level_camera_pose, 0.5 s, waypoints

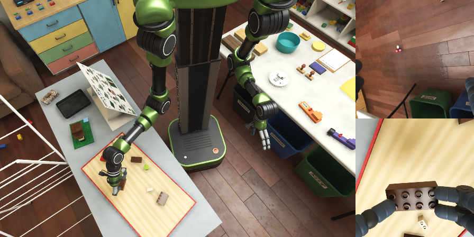R -342 1201 264, 0 100 -3, 16 3 99, 43, tips 0 -31 129, 12 30 131, -12 30 131. L 407 1154 481, 14 84 -53, -21 55 81, 126, tips 0 75 145, 12 -74 147, -12 -73 147. Base. Camera 2107, -3 88 47, 100 3 0
R415800316500600497516503599043t500500500i500500500m500500500 L602789370514584447479555581126t500500500i500500500m500500500 B500500500

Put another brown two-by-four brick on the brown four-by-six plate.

R375794354498600499564502577029t500524486i500482492m500482492
